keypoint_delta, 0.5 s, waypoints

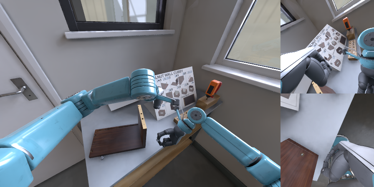R 82 459 238, -96 21 -16, 24 95 -17, 3, tips 18 33 106, 19 58 108, 6 45 63. L 85 308 322, 16 99 5, -29 10 -95, 0, tips 21 -44 80, 17 -47 124, 6 -43 74. Base. Head 19 36. Camera 1306, 0 58 81, 100 0 0

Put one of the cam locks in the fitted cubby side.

R477511512501510554497498544t500506497i501493496m500500500 L500500500t501499500i500500500m500500500 B500500500 E499500
